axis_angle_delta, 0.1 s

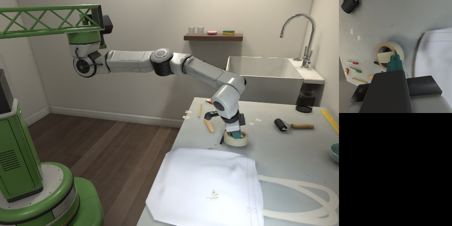R 768 -558 818, 48 10 -87, -55 -74 -39, 1. Camera 152 -1112 1327, 43 78 -45, 87 -49 -3

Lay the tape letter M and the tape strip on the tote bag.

position: 1.2 1.3 3.5; rotation: -0.66 -0.73 -0.14 0.7; gripper: 0.0
